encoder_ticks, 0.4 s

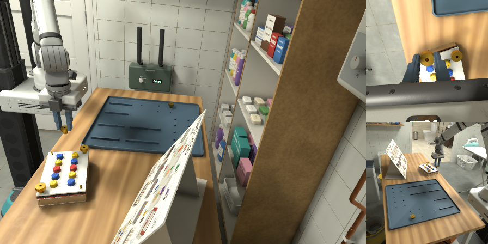R joints 62 25 105 0 50 -152, 298 -450 128, 0 1 -100, 100 -1 0, 23. Torso joints 485. Base. Camera 643 -1196 614, 4 86 -50, 99 1 10
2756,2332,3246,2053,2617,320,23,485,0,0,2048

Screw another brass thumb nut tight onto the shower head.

2817,2379,3176,2049,2640,112,18,485,0,0,2048
